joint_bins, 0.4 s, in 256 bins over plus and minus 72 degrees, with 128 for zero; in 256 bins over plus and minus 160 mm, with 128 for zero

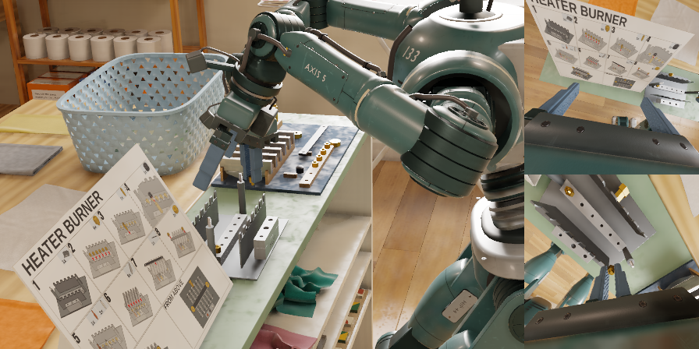R joints 98 27 -103 104 95 -80 21, 424 -70 119, -1 0 -100, 82 -58 -1, 12. L joints -1 102 28 128 99 -82 39, 386 336 315, 47 -2 -88, -7 -100 -1, 110. Torso joints 372. Base. Camera 88 1441 792, 19 -90 -40, -98 -18 -5

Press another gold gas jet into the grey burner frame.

122 99 128 96 129 129 125 0 128 128 128 128 128 128 128 255 128 128 128 128
